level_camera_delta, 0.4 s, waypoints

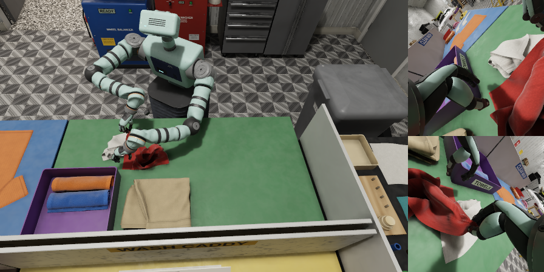R -347 1056 773, 0 100 0, -72 0 -69, 1, tips 14 34 103, 18 46 104, 4 48 104. L -343 1070 610, 0 100 0, 98 0 18, 40, tips 12 -13 104, 18 -65 105, 3 -66 106. Base. Camera 1953, 4 81 58, 100 -5 0

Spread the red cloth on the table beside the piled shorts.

R500500500500500500499t501505498i500495498m500499500 L494507502499502500500t500500500i500500500m500500500
